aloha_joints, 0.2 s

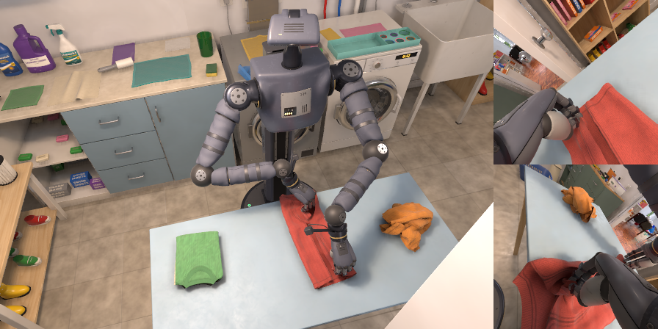R joints 41 39 -80 126 26 -63 37, 364 -25 41, 0 0 -100, 65 76 0, 0, tips 17 46 122, 22 59 126, 4 55 125, -13 51 122, -28 52 110. L joints 62 6 -79 61 28 -64 63, 662 -9 34, 0 3 -100, -100 1 0, 0, tips 14 -52 120, 21 -59 126, 5 -51 123, -13 -50 122, -27 -52 109. Torso joints 730. Base. Camera 1116 -384 1237, -65 11 -75, 23 97 -6
[1.076, 0.101, -1.376, 1.063, 0.487, -1.120, 1.094, 0.00, 0.014, -0.052, 0.120, 0.021, -0.059, 0.126, 0.005, -0.051, 0.123, -0.013, -0.050, 0.122, -0.027, -0.052, 0.109, 0.717, 0.686, -1.389, 2.201, 0.451, -1.096, 0.647, 0.00, 0.017, 0.046, 0.122, 0.022, 0.059, 0.126, 0.004, 0.055, 0.125, -0.013, 0.051, 0.122, -0.028, 0.052, 0.110, 0.730, 0.000, 0.000, 0.000]

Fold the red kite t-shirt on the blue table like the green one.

[1.072, 0.108, -1.372, 1.063, 0.492, -1.111, 1.090, 0.00, 0.018, -0.068, 0.110, 0.020, -0.039, 0.118, 0.005, -0.047, 0.121, -0.013, -0.050, 0.122, -0.027, -0.052, 0.109, 0.712, 0.664, -1.393, 2.187, 0.439, -1.102, 0.652, 0.00, 0.018, 0.067, 0.111, 0.020, 0.039, 0.118, 0.005, 0.047, 0.121, -0.013, 0.051, 0.122, -0.028, 0.052, 0.110, 0.730, 0.000, 0.000, 0.000]
